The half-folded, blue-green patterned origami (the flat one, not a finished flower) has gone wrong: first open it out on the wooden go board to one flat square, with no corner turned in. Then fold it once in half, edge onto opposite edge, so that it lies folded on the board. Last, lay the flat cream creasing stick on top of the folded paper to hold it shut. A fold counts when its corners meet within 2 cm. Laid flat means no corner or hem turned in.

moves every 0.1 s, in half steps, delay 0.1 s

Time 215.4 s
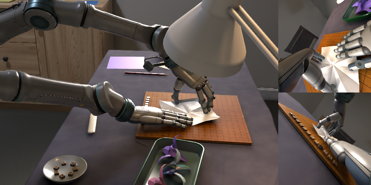C524 R513635471532594505592467520027t556604575i527641592m504651596r482642592l460620581e403571422 L538619493509599514418500557086t515503622i521402621m504402623r488401620l472402601e432550498

L506502506
Rm501497502
L502500502
Ri500499501m501497503
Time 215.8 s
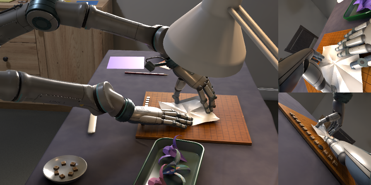C524 R513635471532594505592467520026t556604575i527640591m504650595r482642592l460620581e403571422 L539620494509599514418500557093t515506622i521399620m504398623r488397619l472401600e433551499

Ri500498502
Ri500499502m500498503
Rm500498504
hold
Ri499500500m500497504
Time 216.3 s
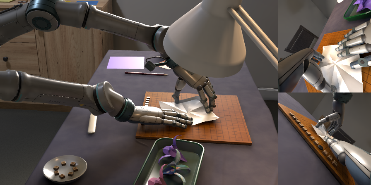C524 R513635471532594505592467520026t556604575i527640592m504650596r482642592l460620581e403571422 L539620494509599514418500557093t515507622i521399620m504398623r488397619l472401600e433551499

L500502500
hold
Ri501500500
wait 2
L502502502
L502504502
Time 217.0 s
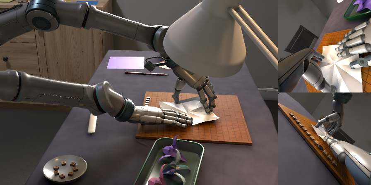C524 R513635471533594506592467520026t556604575i527640592m504650597r482642592l460620581e403571422 L538620494509599514418500557093t515507622i521399620m504398623r488397619l472401600e433551499

hold
hold
L500502500
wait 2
R496480500495502508500 L502502500
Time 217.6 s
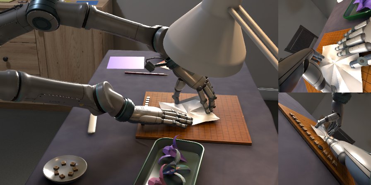C524 R513635471533594506592467520026t556604575i527640592m504650597r482642592l460620581e403571422 L539620494509599514418500557093t515507622i521399620m504398623r488397619l472401600e433551499

R488460503493502515500 L502504500
R473450516488502521500m500499500
R460452529486502521500m500502498
R457474533489500517500m500503497
